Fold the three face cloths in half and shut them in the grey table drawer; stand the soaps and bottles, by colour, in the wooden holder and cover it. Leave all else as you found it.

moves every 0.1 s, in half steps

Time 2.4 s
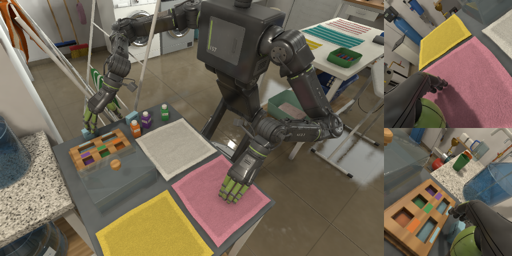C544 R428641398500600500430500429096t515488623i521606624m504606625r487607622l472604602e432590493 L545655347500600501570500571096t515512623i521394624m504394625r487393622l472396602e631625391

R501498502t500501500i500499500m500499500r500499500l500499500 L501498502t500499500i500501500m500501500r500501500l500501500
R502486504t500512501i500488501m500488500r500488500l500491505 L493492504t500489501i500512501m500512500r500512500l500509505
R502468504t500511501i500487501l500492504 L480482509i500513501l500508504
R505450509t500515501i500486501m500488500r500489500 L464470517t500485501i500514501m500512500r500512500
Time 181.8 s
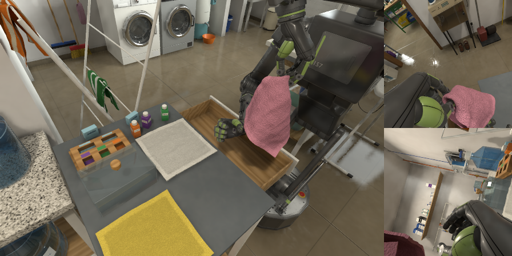C544 R541618374498445417400496506026t515526624i521567625m504567626r488568622l472570609e585645482 L564571375481598502420483558000t522448618i521432625m505457623r487450621l472448609e627524373

R538496505480492495500
R538496505479492496500
R533496505481492497500
R527496504486494497500
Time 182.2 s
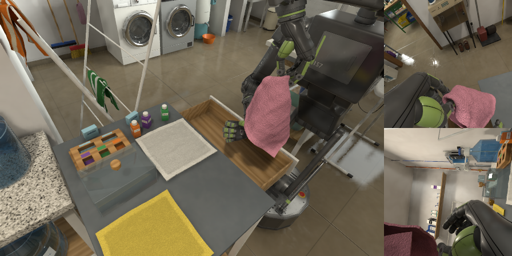C544 R548617375500435424400499501026t515526624i521567625m504567626r488568622l472570609e587646481 L564571375481598502420483558000t522448618i521432625m505457623r487450621l472448609e627524373

R519496503492496498500
R508498502496498500500
hold
hold
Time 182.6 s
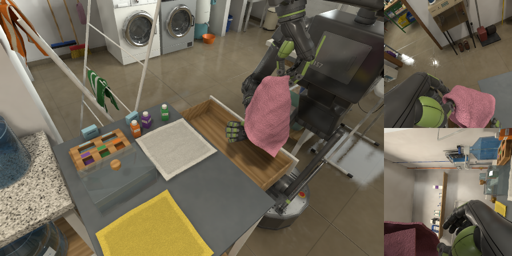C544 R550617375501431427400499499026t515526624i521567625m504567626r488568622l472570609e587646481 L564571375481598502420483558000t522448618i521432625m505457623r487450621l472448609e627524373

hold
hold
hold
hold
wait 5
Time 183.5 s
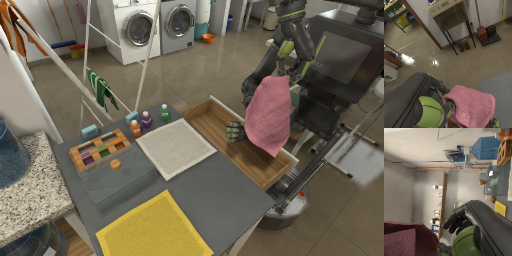C544 R550617375501432427400499499026t515526624i521567625m504567626r488568622l472570609e587646481 L564571375481598502420483558000t522448618i521432625m505457623r487450621l472448609e627524373

hold
hold
hold
R504492500
R504486500
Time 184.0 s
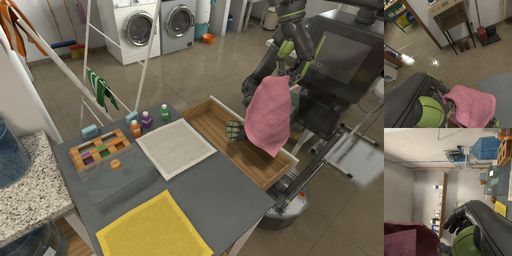C544 R550616375501432427400499499026t515526624i521567625m504567626r488568622l472570609e587646481 L564571375481598502420483558000t522448618i521432625m505457623r487450621l472448609e627524373

R504482502
R504478502
R502478501
R502476501
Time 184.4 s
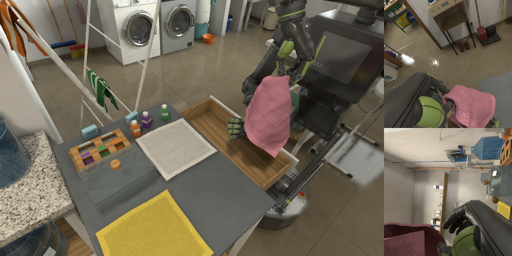C544 R550612376501431427400499499026t515526624i521567625m504567626r488568622l472570609e588646481 L564571375481598502420483558000t522448618i521432625m505457623r487450621l472448609e627524373

R504476500
R504476500
R504478502501500498500
R504476502
